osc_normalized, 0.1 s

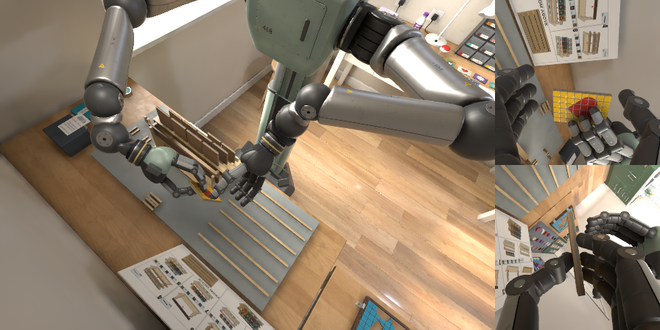R 604 87 1166, -29 85 -44, -80 4 60, 1, tips 0 -11 143, 23 7 146, 0 8 144, -23 7 146. L 578 164 1182, 79 -12 -60, 57 -24 79, 96, tips 0 58 145, 23 -56 147, 0 -55 147, -23 -56 146. Base. Camera 776 296 1742, -45 -23 -86, -60 79 11

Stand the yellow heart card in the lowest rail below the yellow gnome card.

[-0.091, -0.109, 0.004, -0.006, -0.083, 0.007, 1.00, 0.000, 0.000, 0.000, 0.000, 0.000, 0.000, 0.000, 0.000, 0.000, 0.000, 0.000, 0.000, -0.086, 0.098, 0.021, 0.000, 0.000, 0.000, -0.52, 0.000, 0.000, 0.000, 0.000, 0.000, 0.000, 0.000, 0.000, 0.000, 0.000, 0.000, 0.000, 0.000, 0.000, 0.000]
